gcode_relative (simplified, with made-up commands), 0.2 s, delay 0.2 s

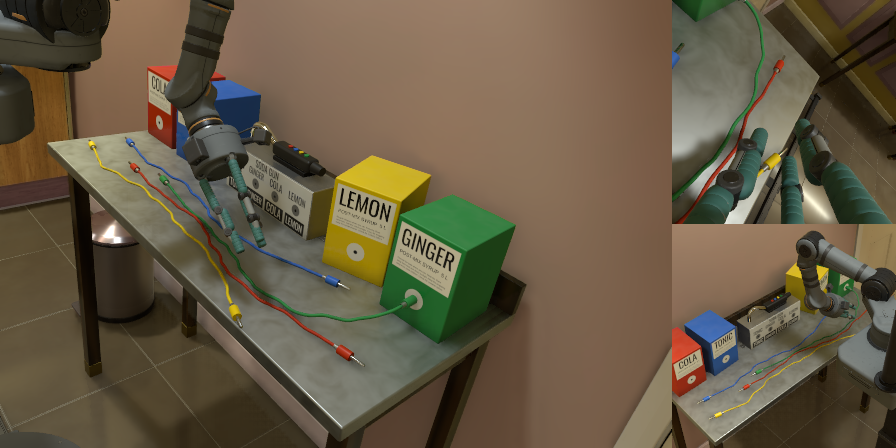R 415 -260 123, -5 -79 -62, -4 -61 79, 34. Camera -81 -893 605, 65 59 -47, 72 -68 15

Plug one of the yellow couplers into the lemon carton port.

G91 G1 X-10.2 Y4.4 Z-25.2 A-3.1 B0.7 C-6.0 S34.0
